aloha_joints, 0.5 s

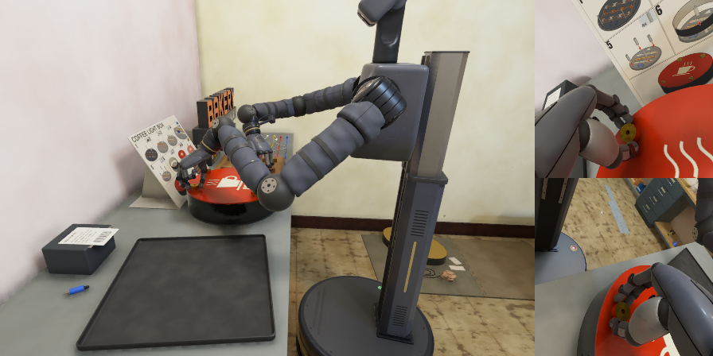R joints 70 25 -80 91 108 -80 -74, 426 -12 102, -1 1 -100, -71 70 1, 23, tips 15 27 124, 24 64 126, 6 66 125, -10 41 61, -21 39 56. L joints 44 26 -42 97 15 -94 59, 616 185 101, 2 -1 -100, -93 -37 -2, 25, tips 14 -25 124, 24 -66 125, 6 -65 125, -10 -40 62, -21 -40 56. Torso joints 651. Base. Camera 134 1036 504, 24 -90 -37, -97 -26 0
[0.774, 0.446, -0.729, 1.692, 0.261, -1.648, 1.023, 0.26, 0.014, -0.025, 0.124, 0.024, -0.066, 0.125, 0.006, -0.065, 0.125, -0.010, -0.040, 0.062, -0.021, -0.040, 0.056, 1.226, 0.439, -1.391, 1.594, 1.889, -1.397, -1.292, 0.24, 0.015, 0.027, 0.124, 0.024, 0.064, 0.126, 0.006, 0.066, 0.125, -0.010, 0.041, 0.061, -0.021, 0.039, 0.056, 0.651, 0.000, 0.000, 0.000]

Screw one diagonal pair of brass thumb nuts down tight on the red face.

[0.799, 0.338, -0.733, 1.610, 0.106, -1.839, 1.248, 0.06, 0.017, -0.042, 0.120, 0.023, -0.058, 0.123, 0.005, -0.058, 0.122, -0.010, -0.040, 0.063, -0.021, -0.039, 0.057, 1.249, 0.332, -1.405, 1.470, 1.922, -1.595, -1.567, 0.04, 0.016, 0.039, 0.121, 0.023, 0.057, 0.124, 0.006, 0.060, 0.124, -0.010, 0.040, 0.064, -0.020, 0.039, 0.056, 0.651, 0.000, 0.000, 0.000]
